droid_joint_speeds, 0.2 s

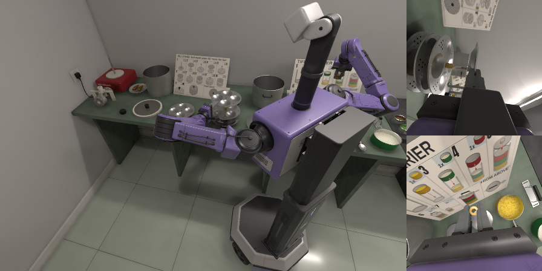R joints 119 128 94 119 15 140 -8, 238 -643 239, 14 -33 -94, -91 -42 1, 17. L joints 111 48 38 112 -111 45 86, 528 58 177, 44 -90 0, 0 0 100, 3. Torso joints 697. Base. Camera -289 617 871, 63 -36 -69, -54 -84 -6

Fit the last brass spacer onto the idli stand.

[0.02, -0.26, -0.05, 0.47, 0.04, 0.33, 0.39, 1.00, 0.00, 0.00, 0.00, 0.00, 0.00, 0.00, 0.00, 1.00, 0.000, 0.000, 0.000, 0.00]
